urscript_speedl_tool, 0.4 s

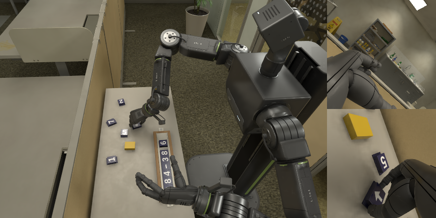R -98 814 655, -12 94 33, -93 1 -36, 20, tips 12 17 104, 13 61 106, 5 37 59, -8 34 52, -18 33 48. L 4 491 258, -54 -3 84, 84 5 54, 81, tips 13 10 103, 18 -89 104, 3 -89 105, -11 -90 102, -24 -88 86. Base. Camera 829, 3 73 68, 100 -4 0

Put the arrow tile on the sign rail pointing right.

speedl(in_tool([-0.002, -0.022, -0.076, -0.16, 0.00, -0.49]), a=5) # right
rq_move(239) # right
set_thumb([0.000, 0.000, 0.000]) # right
set_index([0.000, 0.000, 0.000]) # right
set_middle([0.000, 0.000, -0.006]) # right
set_ring([0.000, 0.002, -0.004]) # right
set_little([0.000, 0.003, -0.005]) # right
speedl(in_tool([0.000, 0.000, 0.000, 0.00, 0.00, 0.00]), a=5) # left
rq_move(0) # left
set_thumb([0.000, 0.000, 0.000]) # left
set_index([0.000, 0.000, 0.000]) # left
set_middle([0.000, 0.000, 0.000]) # left
set_ring([0.000, 0.000, 0.000]) # left
set_little([0.000, 0.000, 0.000]) # left
set_base([0.000, 0.000, 0.000])
